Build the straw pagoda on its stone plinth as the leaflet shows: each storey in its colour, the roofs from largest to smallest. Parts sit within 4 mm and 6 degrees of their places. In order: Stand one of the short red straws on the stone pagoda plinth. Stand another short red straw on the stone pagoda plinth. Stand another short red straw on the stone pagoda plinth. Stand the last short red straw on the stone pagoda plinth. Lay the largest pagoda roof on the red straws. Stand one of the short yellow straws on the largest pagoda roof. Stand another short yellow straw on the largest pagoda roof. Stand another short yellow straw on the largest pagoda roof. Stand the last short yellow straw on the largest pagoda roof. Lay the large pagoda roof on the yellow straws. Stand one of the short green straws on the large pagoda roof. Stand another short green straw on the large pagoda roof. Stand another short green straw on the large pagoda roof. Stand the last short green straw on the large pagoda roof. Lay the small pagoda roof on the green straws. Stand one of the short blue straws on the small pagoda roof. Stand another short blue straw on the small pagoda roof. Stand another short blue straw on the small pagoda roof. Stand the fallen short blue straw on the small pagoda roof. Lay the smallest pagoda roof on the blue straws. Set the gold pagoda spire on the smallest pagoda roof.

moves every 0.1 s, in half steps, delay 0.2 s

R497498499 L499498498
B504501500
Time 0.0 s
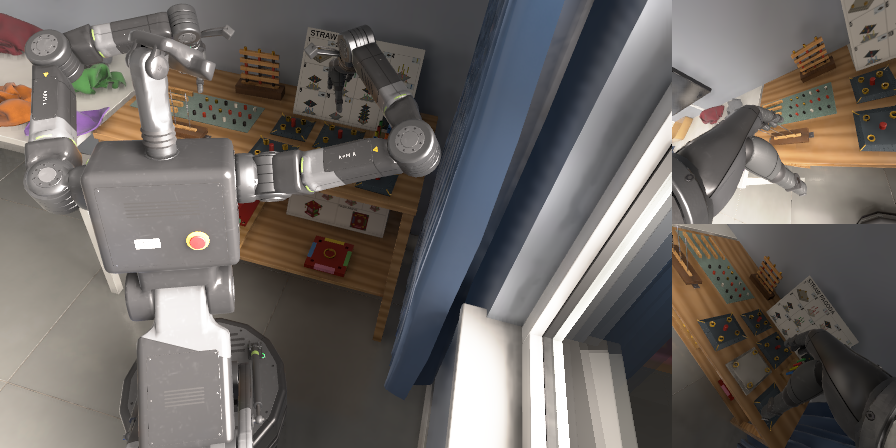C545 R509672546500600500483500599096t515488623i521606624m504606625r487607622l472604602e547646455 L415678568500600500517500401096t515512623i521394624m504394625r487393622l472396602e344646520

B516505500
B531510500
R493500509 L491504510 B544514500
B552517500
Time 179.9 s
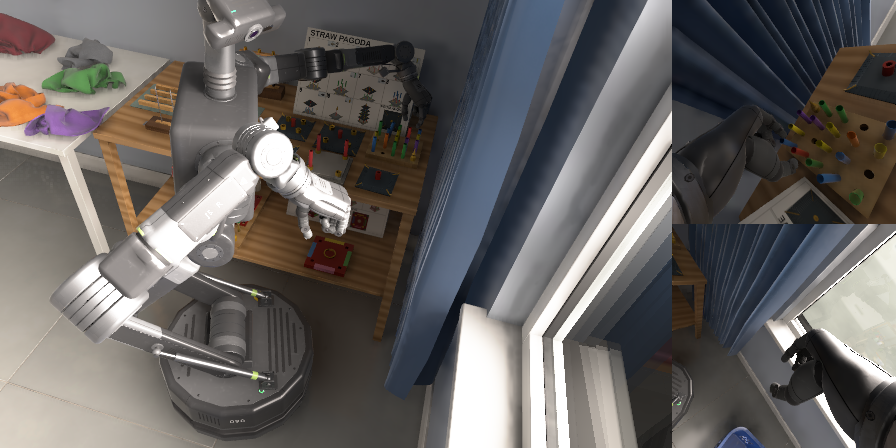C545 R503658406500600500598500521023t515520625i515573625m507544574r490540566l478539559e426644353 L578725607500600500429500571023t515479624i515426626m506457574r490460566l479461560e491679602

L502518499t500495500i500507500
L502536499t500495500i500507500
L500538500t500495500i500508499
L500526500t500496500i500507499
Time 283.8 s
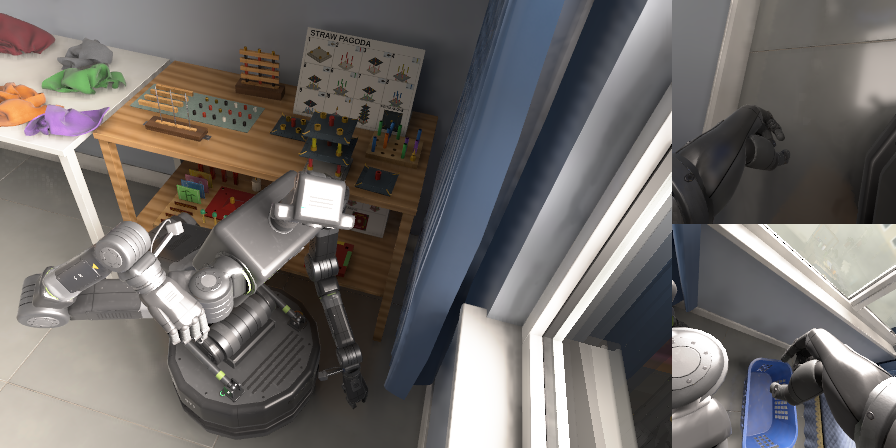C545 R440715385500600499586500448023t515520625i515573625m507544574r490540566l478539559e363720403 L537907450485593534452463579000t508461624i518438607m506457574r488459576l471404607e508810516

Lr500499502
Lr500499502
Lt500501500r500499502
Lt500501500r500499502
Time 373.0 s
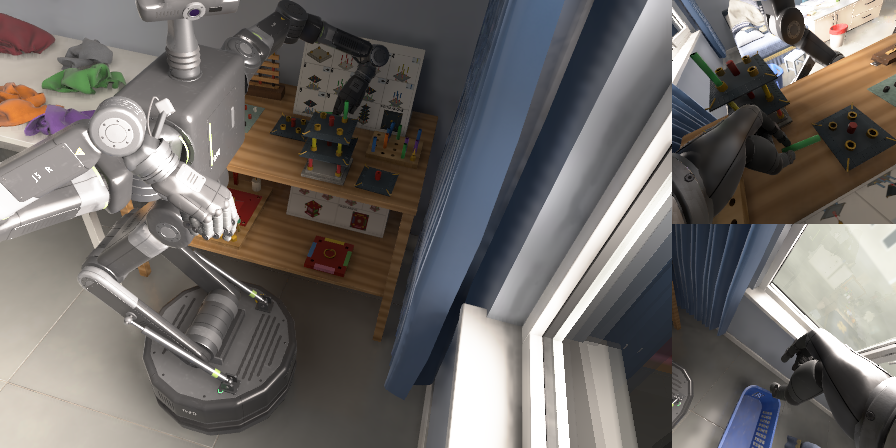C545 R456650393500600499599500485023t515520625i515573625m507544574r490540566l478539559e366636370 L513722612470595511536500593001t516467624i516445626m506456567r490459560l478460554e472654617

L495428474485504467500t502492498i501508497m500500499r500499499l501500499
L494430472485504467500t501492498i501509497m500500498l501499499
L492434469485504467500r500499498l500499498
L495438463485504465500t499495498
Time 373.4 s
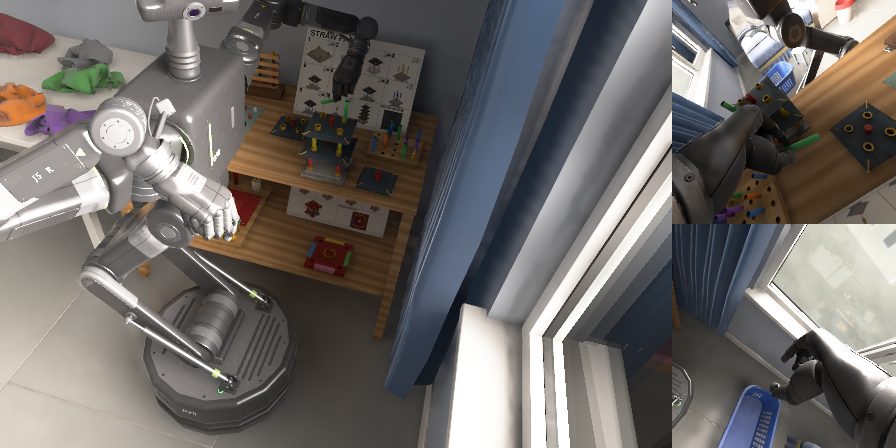C545 R456650393500600499599500485023t515520625i515573625m507544574r490540566l478539559e366635370 L513707607494600502539500592001t517466624i516445626m506456567r490458559l478460554e457647621

L493444460485504465500t498497499m500500499l500500499
L493446458485504467500t498502501i500498501m500501509r500502508l501502507
L491448454485504467500t499499501i500499501
L491450452485504467500t499498501
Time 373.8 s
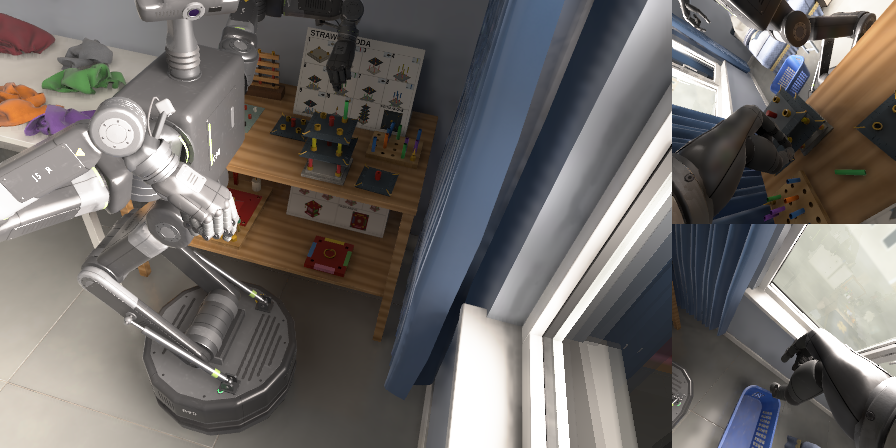C545 R456650393500600499599500485023t515520625i515573625m507544574r490540566l478539559e366635370 L512694599519598492541499591000t516462623i517450624m507456565r490458558l478459552e444643621

L487454449485504465500t499496500
L488458445485504465500t499495500
L489466449487504471500t500498499i500502499
L496480467t501494498i501507498m500500498r500500499l500500499
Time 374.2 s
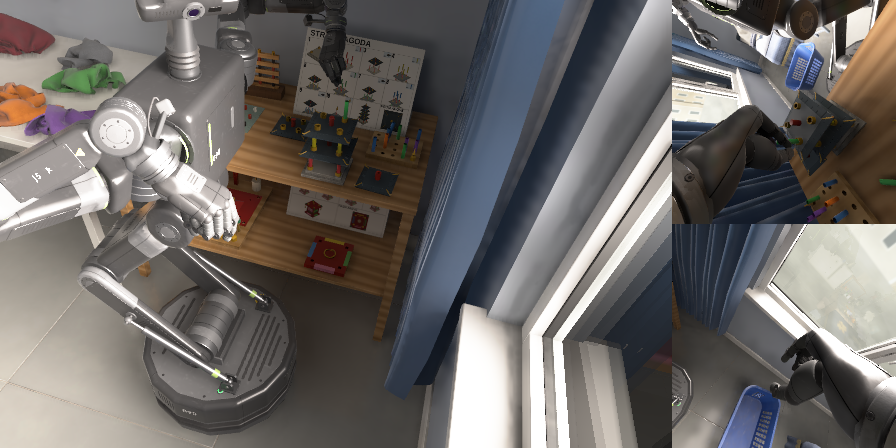C545 R456650393500600499599500485023t515520625i515573625m507544574r490540566l478539559e366635370 L511684589542589482544498590000t515461624i517448626m507457574r490460566l479461559e431643620

L500494489498502494500t501496498i501506498m500500497r500500497l500500498
Lt500496499m500500497l500500497
Lm500500497r500500497
Li500502500l500499498
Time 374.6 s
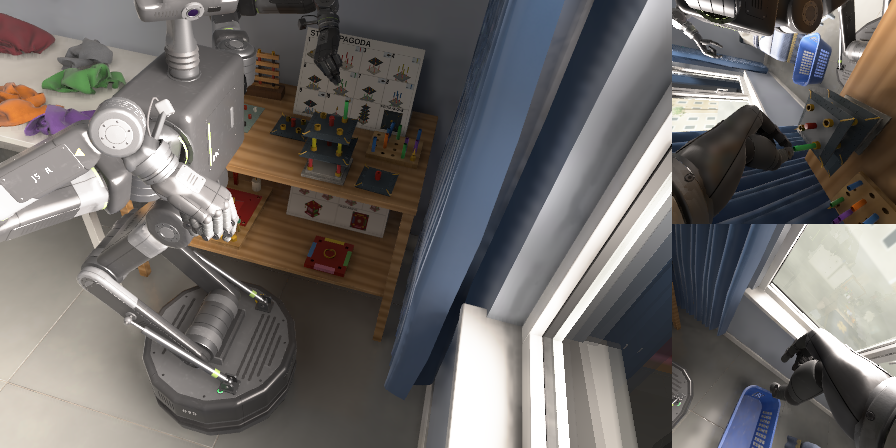C545 R456651393500600499599500485023t515520625i515573625m507544574r490540566l478539559e367635370 L510680583551583477545497589000t515461624i517450625m507457572r490460564l479461558e425645619

Lm500499500r500499500l501500500
Li500501500m500500501r500500501
Lt501494499i501503499r500500501
Lt500502500i500494501
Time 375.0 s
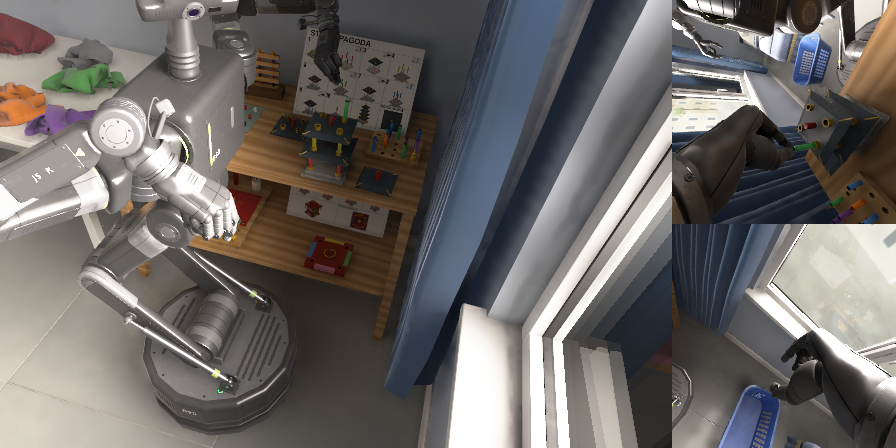C545 R456650393500600499599499485023t515520625i515573625m507544574r490540566l478539559e366635370 L510680583551583477545497589000t515461624i517449625m507456570r490459562l479460556e425645619

Lt500520503i498475503m500500501
Lt499536502i498454501m500500502r500500502l500500501
Lt501540500i499452498m500500503l500500502
Lt501532496i500469496r500500502
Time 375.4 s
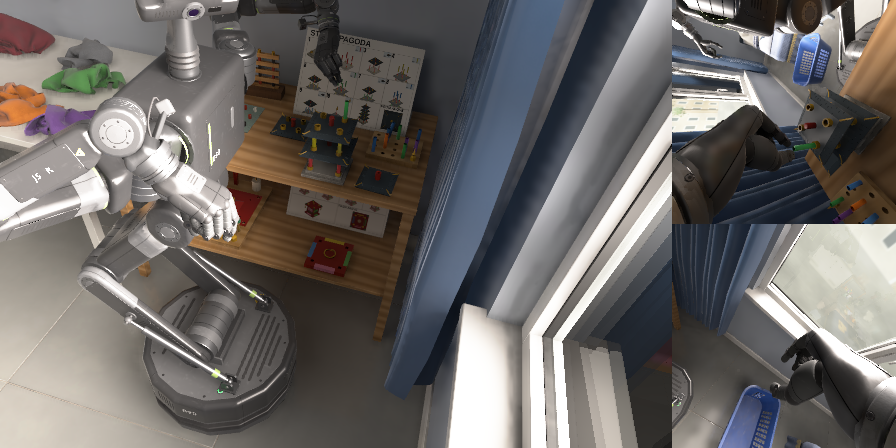C545 R456650393500600499599499485023t515520625i515573625m507544574r490540566l478539559e366635370 L510680583551583477545497589009t515471627i516438628m507457571r490460563l479461557e425645619

Lt501520496i500485496r500500502l500500502
hold
hold
hold
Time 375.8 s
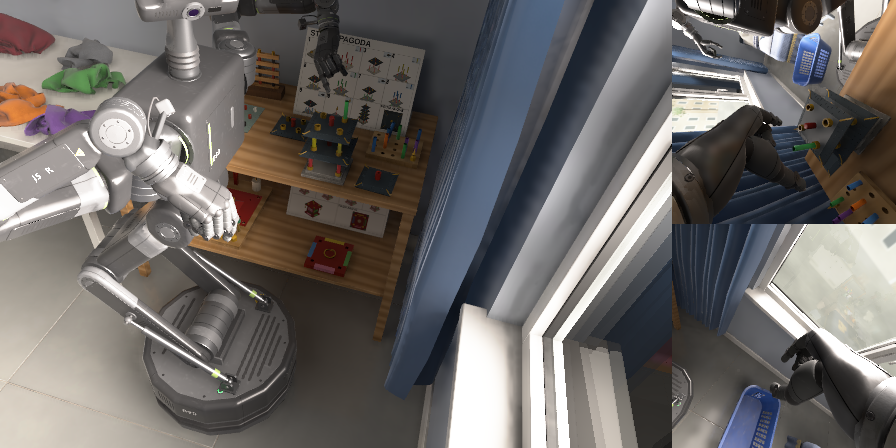C545 R456650393500600499599499485023t515520625i515573625m507544574r490540566l478539559e366635370 L510680583551583477545497589068t515510624i515397625m507457574r490460566l479461559e425645619

L506506504503502501500t500494501i500506501
L509516512504502505500t500488501i500511501
L514528520505504509500t500486500i500512500
L519536527506504511500t500488496
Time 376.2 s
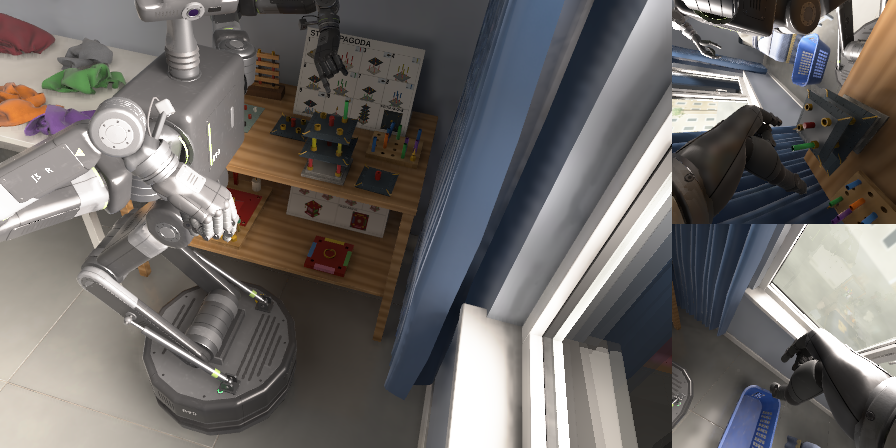C545 R456650393500600499599499485023t515520625i515573625m507544574r490540566l478539559e366635370 L510681584551583478546496589065t515508624i515401626m507457574r490460566l479461560e425645619

L522546536509506512500t500489490i500508490
L524552542510508515500t500488484i500512483
L528556545513510517500t501490486i501511484
L527556543513510518500t501489491i501509491
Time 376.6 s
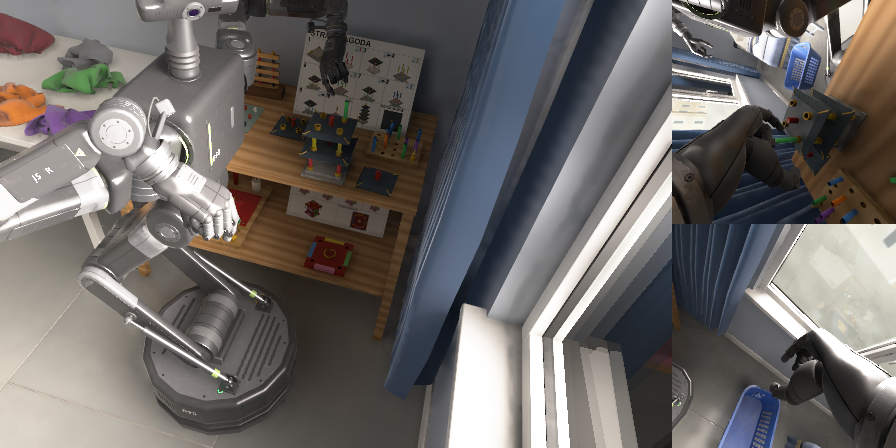C545 R456650393500600499599499485023t515520625i515573625m507544574r490540566l478539559e366635370 L513690591543588480549496587040t516491618i515415620m507457574r490460566l479461560e432645620

L526556541516510520500t501489497i502510498
L525554538516510520500t500495500i501505500
L523552534516510520500t500498500i501505500
L522552530514510520500i500504500
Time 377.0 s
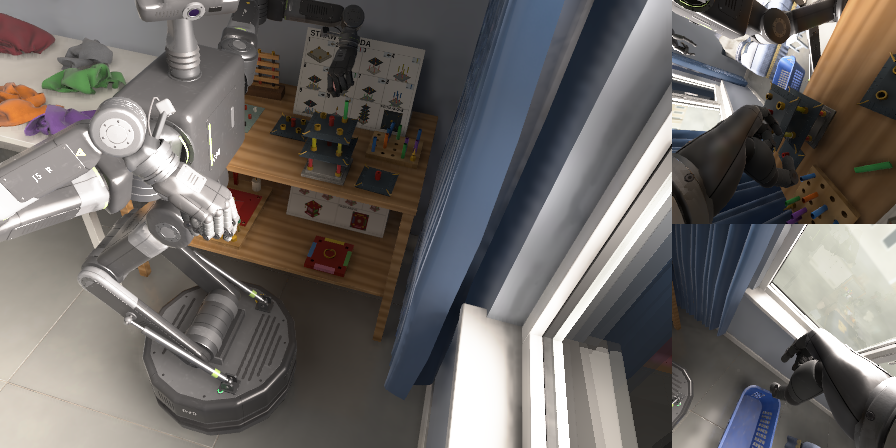C545 R456650393500600499599499485023t515520625i515573625m507544574r490540566l478539559e366635370 L518702600529595486556495582020t517477606i517429608m507457574r490460566l479461560e445645621

L521552526514512520500
L519554523514512520500t500497500
L520556518516510520500t500498500
L519558516515510518500t500497499i500503499r500500499l500500499
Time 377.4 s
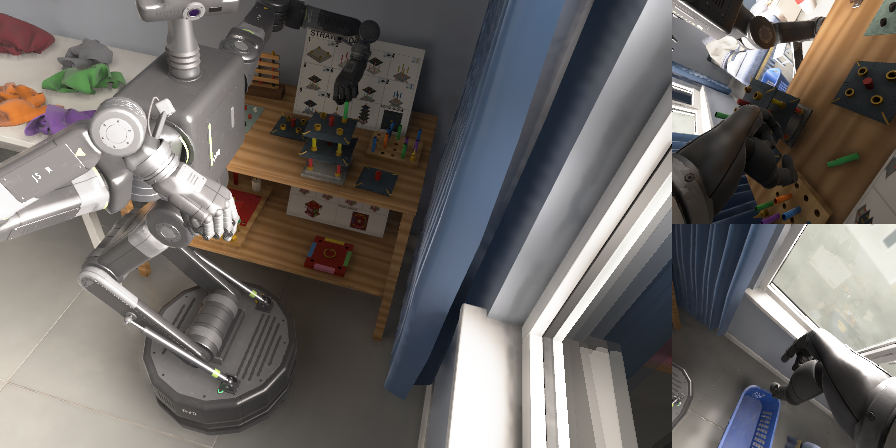C545 R456650393500600499599499485023t515520625i515573625m507544574r490540566l478539559e366635370 L522714607514599493564496577017t517477606i517433608m507457574r490460566l479461560e459648620

L518560513515510518500t500499500i500500499r499500500l501500500
L515562511513510518500t500499499i500501499r500500499l501500500
L514558508512508515500t501499500i500499500r500500501l500500501
L510552505509506512500
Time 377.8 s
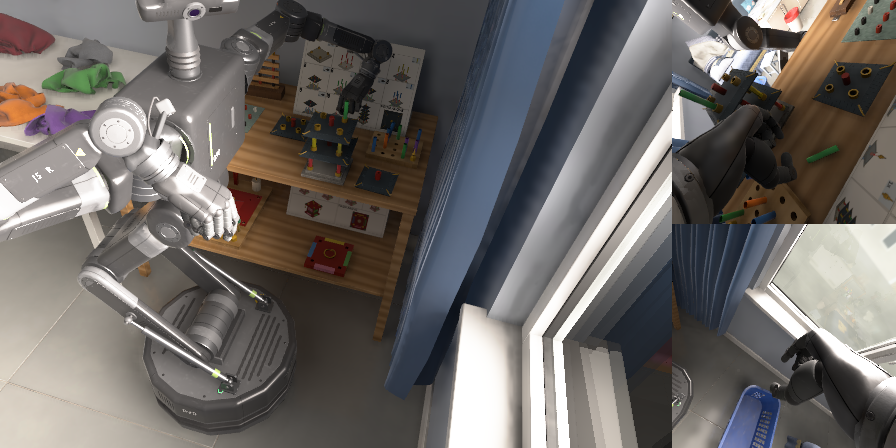C545 R456650393500600499599499485023t515520625i515573625m507544574r490540566l478539559e366636370 L525726611500600503569498572013t517474606i518435607m507457574r490460566l479461559e472653617

L505542502507506508500i500499501
L504532500505504507500
L504524500504502505500r500500499
L504516499
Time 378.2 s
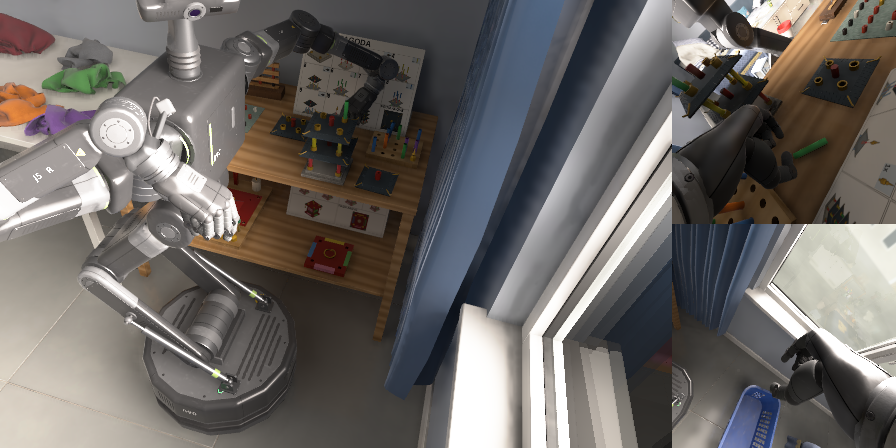C545 R456650393500600499599499485023t515520625i515573625m507544574r490540566l478539559e366636370 L526737612492599509573500568012t518473606i518434608m507457574r490460567l479461560e482659613

L502508499
hold
hold
hold
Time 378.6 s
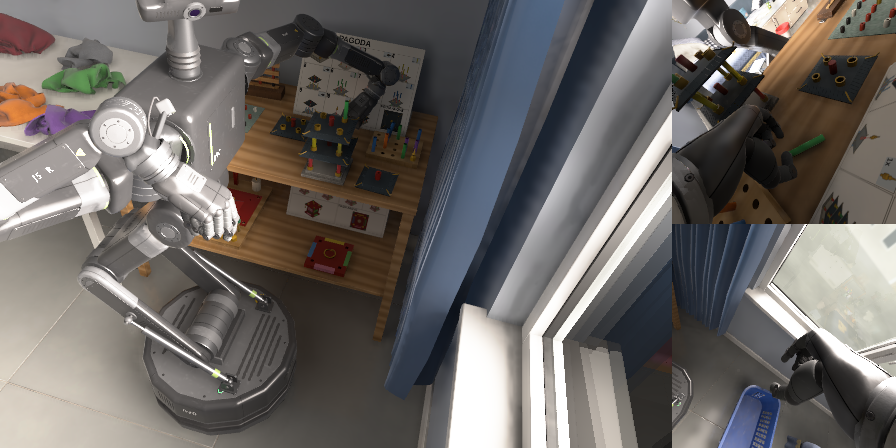C545 R456650393500600499599499485023t515520625i515573625m507544574r490540566l478539559e366636370 L526740613491599510573500568012t518473606i518434608m507457574r490460566l479461560e484661611

L500518500503500501500
L498538501
L498544501
L500538500
L502528499
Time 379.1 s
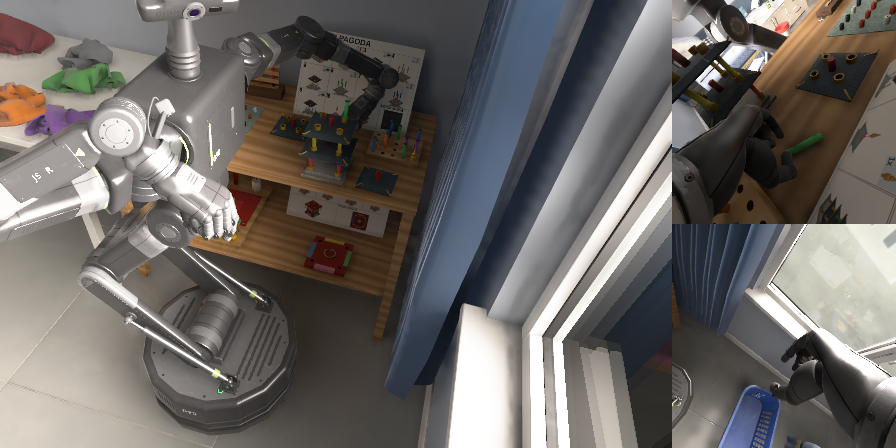C545 R456650393500600499599499485023t515520625i515573625m507544574r490540566l478539559e366636370 L526744613490599511573500568012t518473606i518434608m507457574r490460566l479461560e485663610

L501518497
L503510497
L502506499
hold
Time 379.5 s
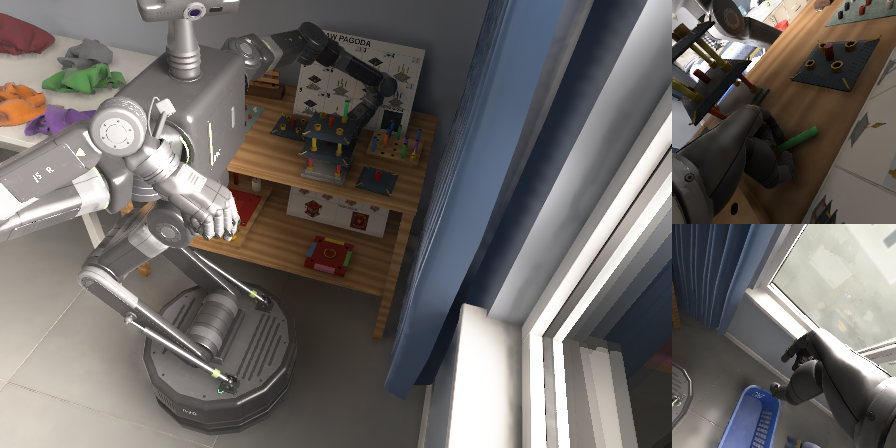C545 R456650393500600499599500485023t515520625i515573625m507544574r490540566l478539559e366636370 L526751613490599511573500568012t518473606i518434608m507457574r490460566l479461560e487666608

hold
hold
L501500497
L501502497
hold
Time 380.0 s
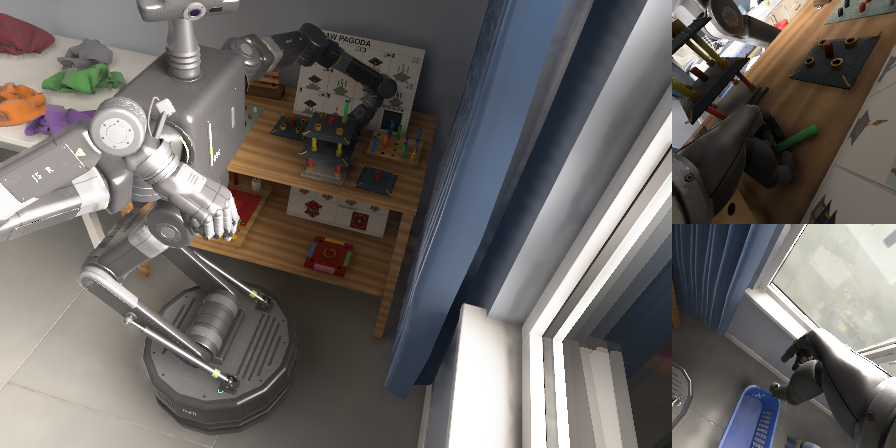C545 R456650393500600499599499485023t515520625i515573625m507544574r490540566l478539559e366636370 L526752613490599511573500568012t518473606i518434608m507457574r490460566l479461560e488667608

hold
L502500499t500498500i500503500
Lt499495500i500505500
hold
Lt500497500i501505500
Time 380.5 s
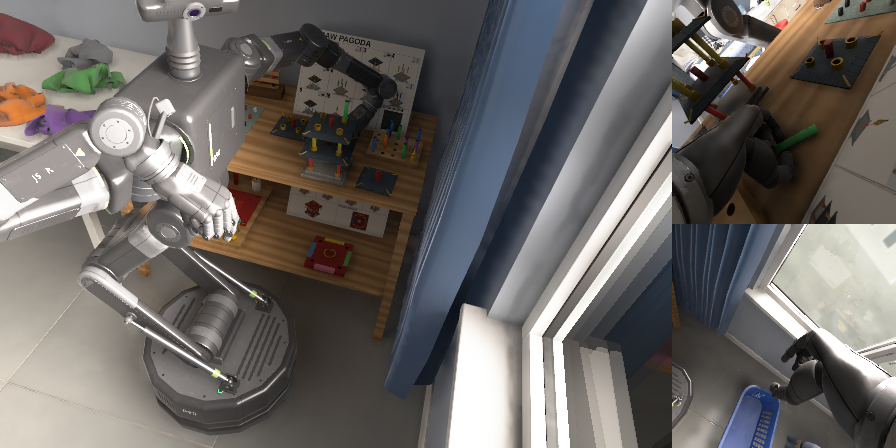C545 R456650393500600499599499485023t515520625i515573625m507544574r490540566l478539559e366636370 L526752613490599511573500568011t518472606i518435608m507457574r490460566l479461560e488667608

Lt500498500i500505500
hold
Lt500498500i500505500
Lt500497500
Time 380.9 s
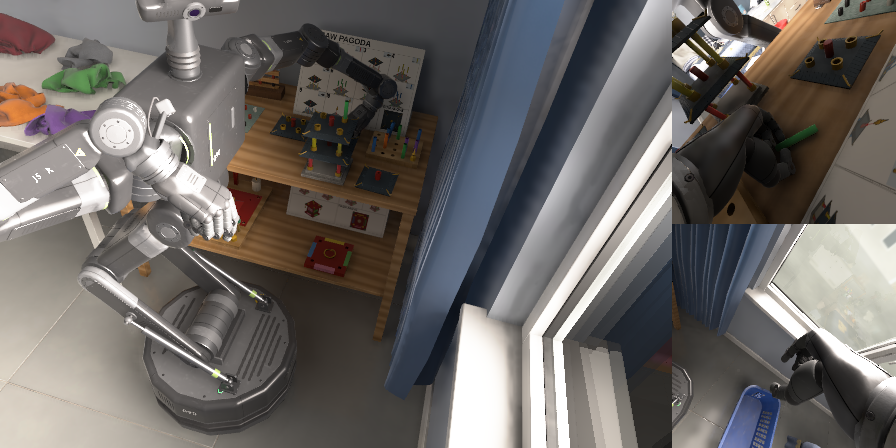C545 R456650393500600499599500485023t515520625i515573625m507544574r490540566l478539559e366636370 L526752613490599511573500568003t517467606i518441608m507457574r490460566l479461560e488667608

Lt501500500i500501500l500500499
Lt501498498i501502498m500500498r500500498l500500498
Lm500500497r500500497l501500497
Lt500496498i501504498m500500497r500500497
